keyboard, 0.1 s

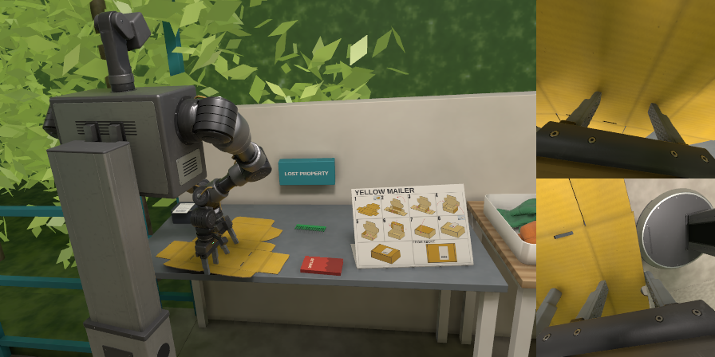R -280 816 1383, 2 100 5, -35 5 -94, 62. L -220 827 1555, 38 91 -14, 36 0 93, 80. Base. Camera 1624, -2 33 95, 100 8 0

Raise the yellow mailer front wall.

R> d1 r4 w1 x2
